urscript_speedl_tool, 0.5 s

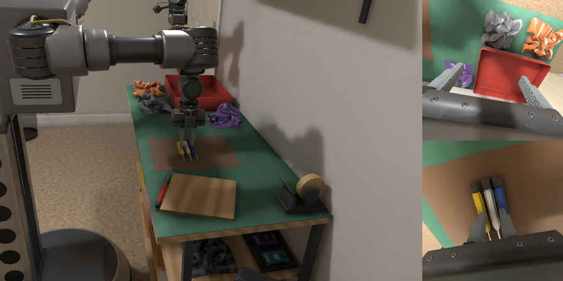R -38 576 1142, 0 100 0, 97 0 24, 26. L -125 312 1538, 0 100 0, -27 0 96, 110. Base. Camera 608, 4 44 90, 100 -8 0

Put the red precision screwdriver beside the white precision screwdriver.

speedl(in_tool([-0.003, -0.003, -0.050, 0.00, 0.00, 0.00]), a=5) # right
rq_move(152) # right
speedl(in_tool([0.000, 0.000, 0.000, 0.00, 0.00, 0.00]), a=5) # left
rq_move(0) # left
set_base([0.000, 0.000, 0.000])
